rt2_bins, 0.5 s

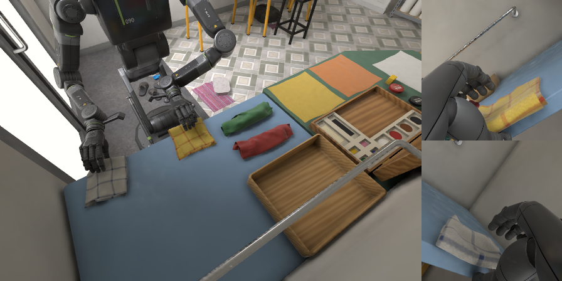R 492 -367 21, 74 -18 -64, 62 -16 76, 65, tips 15 7 124, 21 87 125, 4 87 125, -13 87 122, -27 89 109. L 493 -40 23, 76 -8 -64, -64 6 -77, 65, tips 15 -7 124, 21 -86 125, 4 -87 125, -13 -87 121, -28 -89 109. Base. Camera 992 -210 663, -50 29 -82, 52 85 -2

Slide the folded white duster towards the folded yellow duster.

0 123 129 126 128 128 128 125 128 135 128 128 121 128 128 121 128 128 121 128 128 121 128 123 128 126 128 128 128 128 128 121 128 128 136 128 128 136 128 128 135 128 128 136 128 128 128 128
